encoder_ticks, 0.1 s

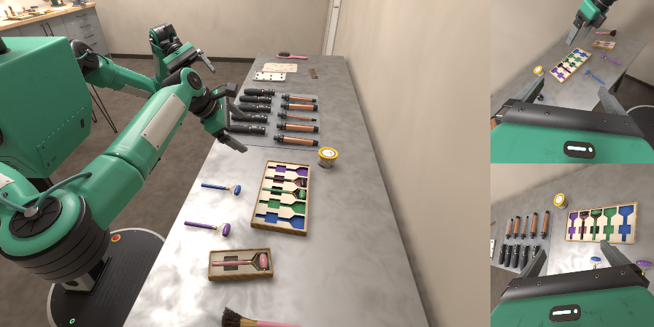R joints 87 27 -80 107 -122 71 82, 646 13 242, 58 35 -74, 12 -93 -35, 110. L joints 28 46 1 140 -107 83 -18, 488 227 302, 63 -59 -51, -78 -49 -40, 110. Torso joints 647. Camera 709 -615 630, -7 78 -63, 100 7 -2
3036,2358,1138,3263,654,2854,2982,110,2369,2569,2063,3639,831,2998,1848,110,647

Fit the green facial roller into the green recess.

3065,2285,1006,3185,600,2843,3071,110,2363,2569,2065,3640,829,2994,1846,110,649
